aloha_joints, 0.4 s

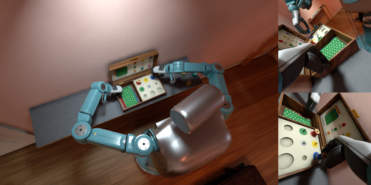R joints 80 38 -69 119 56 -76 28, 495 -79 124, 10 -10 -99, 69 73 0, 23, tips 15 27 124, 21 64 126, 4 65 126. L joints 94 60 -95 98 118 -59 -62, 477 234 66, 0 0 -100, -2 100 0, 0, tips 15 -37 124, 19 -52 125, 4 -53 125. Torso joints 251. Base. Camera 69 347 1136, 32 -23 -92, -40 -91 9
[1.641, 1.049, -1.654, 1.715, 2.060, -1.031, -1.081, 0.00, 0.015, -0.037, 0.124, 0.019, -0.052, 0.125, 0.004, -0.053, 0.125, 1.404, 0.656, -1.205, 2.074, 0.976, -1.329, 0.483, 0.24, 0.015, 0.027, 0.124, 0.021, 0.064, 0.126, 0.004, 0.065, 0.126, 0.251, 0.000, 0.000, 0.000]

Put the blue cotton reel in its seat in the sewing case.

[1.642, 1.049, -1.654, 1.716, 2.059, -1.031, -1.080, 0.00, 0.017, -0.061, 0.114, 0.020, -0.033, 0.116, 0.005, -0.047, 0.122, 1.395, 0.606, -1.220, 1.997, 0.944, -1.299, 0.462, 0.08, 0.015, 0.035, 0.122, 0.021, 0.058, 0.124, 0.004, 0.062, 0.124, 0.251, 0.000, 0.000, 0.000]
